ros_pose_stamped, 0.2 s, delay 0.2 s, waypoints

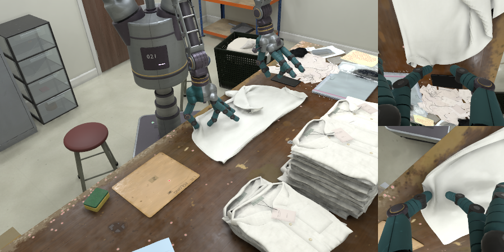R 558 247 790, 2 0 -100, -16 99 0, 40, tips 0 -43 232, 37 159 211, 0 26 234, -37 160 211. L 257 658 863, 20 17 -97, -74 -62 -26, 53, tips 0 42 232, 37 -164 207, 0 -39 235, -37 -164 207. Camera 1999 247 1851, -80 -4 -60, 2 99 -10
right_pose: {position: {x: 0.5579, y: 0.2468, z: 0.7898}, orientation: {x: -0.083, y: 0.997, z: 0.001, w: 0.008}}
right_gripper: {position: 0.0401}
right_thumb: {thumb_x: 0.0000, thumb_y: -0.0426, thumb_z: 0.2319}
right_index: {index_x: 0.0368, index_y: 0.1595, index_z: 0.2109}
right_middle: {middle_x: 0.0000, middle_y: 0.0258, middle_z: 0.2340}
right_ring: {ring_x: -0.0368, ring_y: 0.1595, ring_z: 0.2109}
left_pose: {position: {x: 0.2565, y: 0.6576, z: 0.8631}, orientation: {x: -0.897, y: 0.422, z: -0.056, w: 0.119}}
left_gripper: {position: 0.0532}
left_thumb: {thumb_x: 0.0000, thumb_y: 0.0425, thumb_z: 0.2322}
left_index: {index_x: 0.0368, index_y: -0.1638, index_z: 0.2066}
left_middle: {middle_x: 0.0000, middle_y: -0.0391, middle_z: 0.2347}
left_ring: {ring_x: -0.0368, ring_y: -0.1638, ring_z: 0.2068}

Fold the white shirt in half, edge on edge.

right_pose: {position: {x: 0.5561, y: 0.2544, z: 0.7869}, orientation: {x: -0.081, y: 0.997, z: 0.007, w: 0.009}}
right_gripper: {position: 0.0335}
right_thumb: {thumb_x: 0.0000, thumb_y: -0.0431, thumb_z: 0.2327}
right_index: {index_x: 0.0369, index_y: 0.1639, index_z: 0.2066}
right_middle: {middle_x: 0.0000, middle_y: 0.0182, middle_z: 0.2341}
right_ring: {ring_x: -0.0369, ring_y: 0.1645, ring_z: 0.2068}
left_pose: {position: {x: 0.2568, y: 0.6576, z: 0.8632}, orientation: {x: -0.898, y: 0.422, z: -0.052, w: 0.114}}
left_thumb: {thumb_x: 0.0000, thumb_y: 0.0427, thumb_z: 0.2321}
left_index: {index_x: 0.0369, index_y: -0.1635, index_z: 0.2062}
left_middle: {middle_x: 0.0000, middle_y: -0.0385, middle_z: 0.2348}
left_ring: {ring_x: -0.0369, ring_y: -0.1646, ring_z: 0.2060}
